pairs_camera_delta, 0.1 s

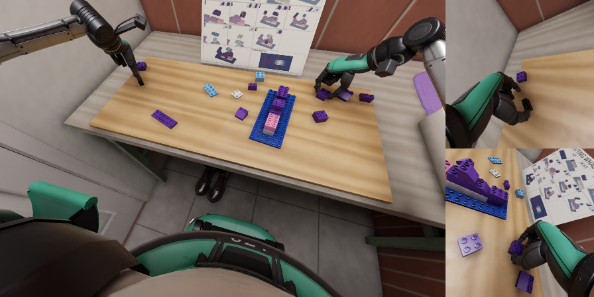R 343 -189 525, 5 48 88, -70 -61 37, 16, tips 15 25 125, 15 70 125, 6 43 74, -10 40 66, -22 39 59. L -320 -287 585, 4 49 87, 39 80 -46, 32, tips 15 -14 124, 15 -79 125, 6 -44 74, -10 -40 66, -22 -39 60. Base. Camera 419, -4 -48 -87

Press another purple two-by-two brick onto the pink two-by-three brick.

R: position x=-3 y=-2 z=-7 rotation rx=+0.0 ry=-0.2 rz=-0.4 grip=-16 thumb thumb_x=+0 thumb_y=+7 thumb_z=-2 index index_x=+1 index_y=-7 index_z=-2 middle middle_x=+0 middle_y=+0 middle_z=+0 ring ring_x=+0 ring_y=+0 ring_z=+0 little little_x=+0 little_y=+0 little_z=+0 | L: position x=+0 y=+0 z=+0 grip=-1 thumb thumb_x=+0 thumb_y=+0 thumb_z=+0 index index_x=+0 index_y=+0 index_z=+0 middle middle_x=+0 middle_y=+0 middle_z=+0 ring ring_x=+0 ring_y=+0 ring_z=+0 little little_x=+0 little_y=+0 little_z=+0 | base forward=+0 left=+0 turn_left=+0.0
